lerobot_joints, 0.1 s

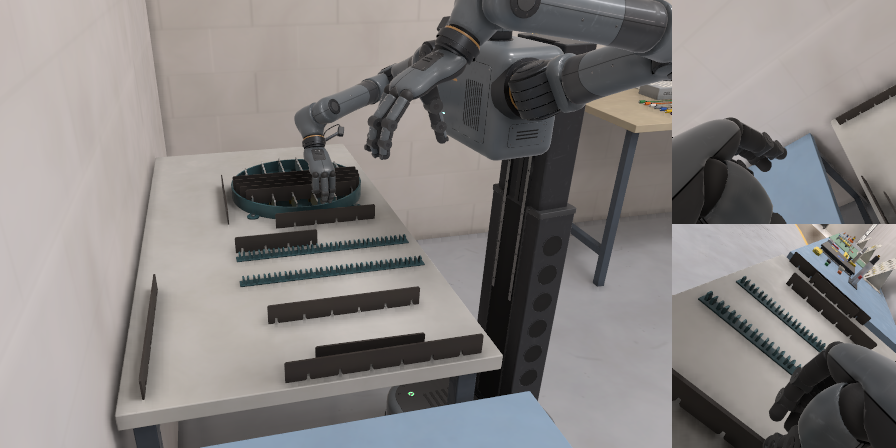R joints -6 69 -13 127 92 -65 -56, 388 -244 84, 0 0 -100, 8 100 0, 11, tips 17 33 124, 25 61 124, 6 61 125, -13 40 66. L joints 69 126 -57 106 -68 64 -171, 469 415 454, 0 1 -100, -100 -9 -1, 96, tips 17 13 122, 29 -106 123, 6 -107 125, -18 -107 121. Torso joints 751. Base. Camera 850 1177 725, -29 -85 -44, -94 33 0
{"right_j1.pos": -6.1, "right_j2.pos": 69.0, "right_j3.pos": -13.0, "right_j4.pos": 127.1, "right_j5.pos": 91.9, "right_j6.pos": -64.7, "right_j7.pos": -55.5, "right_grip.pos": 12, "right_thumb_x.pos": 17.0, "right_thumb_y.pos": 33.0, "right_thumb_z.pos": 123.9, "right_index_x.pos": 24.8, "right_index_y.pos": 60.9, "right_index_z.pos": 124.4, "right_middle_x.pos": 5.6, "right_middle_y.pos": 60.6, "right_middle_z.pos": 124.9, "right_ring_x.pos": -13.1, "right_ring_y.pos": 40.3, "right_ring_z.pos": 66.5, "left_j1.pos": 69.0, "left_j2.pos": 125.6, "left_j3.pos": -56.5, "left_j4.pos": 105.8, "left_j5.pos": -68.5, "left_j6.pos": 63.7, "left_j7.pos": -170.7, "left_grip.pos": 100, "left_thumb_x.pos": 16.9, "left_thumb_y.pos": 12.6, "left_thumb_z.pos": 122.0, "left_index_x.pos": 29.1, "left_index_y.pos": -106.0, "left_index_z.pos": 123.5, "left_middle_x.pos": 5.6, "left_middle_y.pos": -106.9, "left_middle_z.pos": 124.6, "left_ring_x.pos": -18.0, "left_ring_y.pos": -107.0, "left_ring_z.pos": 121.0, "t1.pos": 751.1, "forward.pos": 0.0, "left.pos": 0.0, "turn_left.pos": 0.0}

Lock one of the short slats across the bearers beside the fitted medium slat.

{"right_j1.pos": -6.1, "right_j2.pos": 68.6, "right_j3.pos": -13.6, "right_j4.pos": 126.7, "right_j5.pos": 91.4, "right_j6.pos": -64.3, "right_j7.pos": -56.0, "right_grip.pos": 12, "right_thumb_x.pos": 17.1, "right_thumb_y.pos": 33.0, "right_thumb_z.pos": 123.9, "right_index_x.pos": 24.7, "right_index_y.pos": 60.9, "right_index_z.pos": 124.4, "right_middle_x.pos": 5.6, "right_middle_y.pos": 61.1, "right_middle_z.pos": 124.9, "right_ring_x.pos": -13.3, "right_ring_y.pos": 40.0, "right_ring_z.pos": 65.8, "left_j1.pos": 69.0, "left_j2.pos": 125.6, "left_j3.pos": -56.5, "left_j4.pos": 105.7, "left_j5.pos": -68.5, "left_j6.pos": 63.7, "left_j7.pos": -170.6, "left_grip.pos": 100, "left_thumb_x.pos": 16.8, "left_thumb_y.pos": 12.6, "left_thumb_z.pos": 122.0, "left_index_x.pos": 29.1, "left_index_y.pos": -106.0, "left_index_z.pos": 123.5, "left_middle_x.pos": 5.6, "left_middle_y.pos": -106.9, "left_middle_z.pos": 124.6, "left_ring_x.pos": -18.0, "left_ring_y.pos": -107.0, "left_ring_z.pos": 121.0, "t1.pos": 751.1, "forward.pos": 0.0, "left.pos": 0.0, "turn_left.pos": 0.0}
